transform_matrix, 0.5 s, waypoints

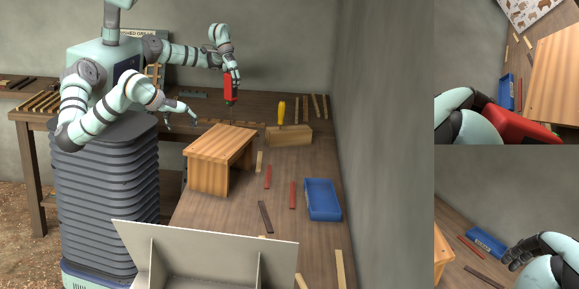R 515 -351 332, 1 37 -93, 91 39 16, 53, tips 13 7 105, 18 72 106, 4 72 105. L 476 162 315, 7 7 -99, -77 64 -1, 36, tips 21 -14 105, 15 -64 105, 3 -61 105. Base. Camera 1138 -1584 893, -35 84 -41, 92 39 2
right matrix: -0.418 0.908 0.007 0.515 0.846 0.386 0.369 -0.351 0.332 0.160 -0.930 0.332; gripper: 0.053; thumb: 0.013 0.007 0.105; index: 0.018 0.072 0.106; middle: 0.004 0.072 0.105
left matrix: -0.638 -0.767 0.070 0.476 -0.763 0.642 0.073 0.162 -0.101 -0.007 -0.995 0.315; gripper: 0.036; thumb: 0.021 -0.014 0.105; index: 0.015 -0.064 0.105; middle: 0.003 -0.061 0.105
base: 0.000 0.000 0.000

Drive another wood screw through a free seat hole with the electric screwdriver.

right matrix: -0.418 0.908 0.007 0.514 0.846 0.386 0.367 -0.351 0.331 0.159 -0.930 0.333; thumb: 0.012 0.006 0.105; middle: 0.004 0.073 0.105
left matrix: -0.637 -0.768 0.066 0.482 -0.764 0.640 0.079 0.238 -0.103 0.000 -0.995 0.251; gripper: 0.021; thumb: 0.020 -0.028 0.102; index: 0.016 -0.055 0.104; middle: 0.003 -0.057 0.104
